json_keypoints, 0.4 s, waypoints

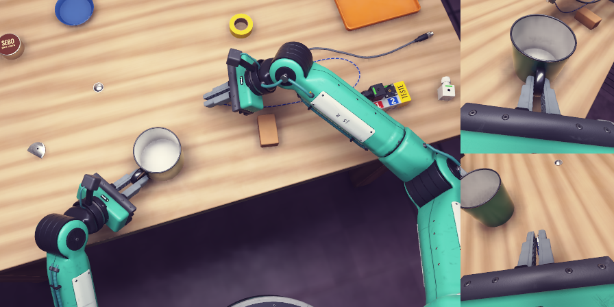R 707 -184 920, 30 70 -65, 92 -39 1, 6. L 633 30 895, 29 -77 -57, -93 -36 0, 12. Camera 348 -32 1892, 23 -13 -96, -48 -88 0
{"right": {"points": [670.7, -267.8, 997.8, 694.9, -178.8, 920.0, 718.5, -188.7, 920.2]}, "left": {"points": [597.4, 122.0, 963.4, 617.7, 24.3, 894.9, 647.5, 35.6, 894.9]}}

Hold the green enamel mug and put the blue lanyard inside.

{"right": {"points": [658.1, -256.1, 1152.3, 698.7, -170.1, 1078.3, 715.9, -180.3, 1078.6]}, "left": {"points": [597.3, 121.9, 963.4, 622.8, 26.3, 894.9, 641.6, 33.4, 894.9]}}
